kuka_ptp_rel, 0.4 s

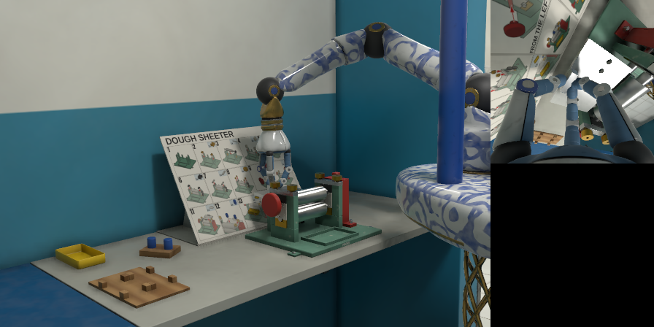R joints -23 60 58 89 -54 65 -117, 317 442 123, -3 -3 -100, -85 -52 4, 4, tips 0 -19 145, 4 3 145, -5 3 145. Torso joints 589. Base. Camera -1122 774 407, 97 -17 -15, -18 -98 -3

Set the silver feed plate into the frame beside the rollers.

PTP_REL {A1 -0.32, A2 1.27, A3 0.15, A4 -1.89, A5 1.08, A6 1.80, A7 -1.91}
GRIP(36.3)
